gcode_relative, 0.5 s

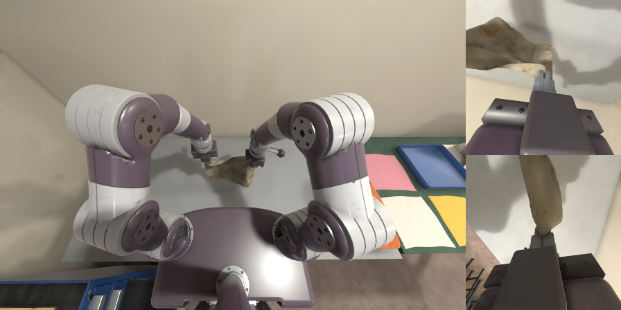R 359 -97 1065, 8 0 -100, 100 2 8, 6. L 363 108 1096, 10 0 -100, -10 99 -1, 2. Base. Head 0 57. Camera 11 0 1686, 54 0 -84, 0 -100 0

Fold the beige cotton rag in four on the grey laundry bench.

T1 G91 G1 X-0.2 Y-4.3 Z2.5 A0.0 B0.0 C0.0 S4.6
T2 G91 G1 X0.1 Y4.6 Z-7.3 A0.0 B0.0 C-0.3 S4.4
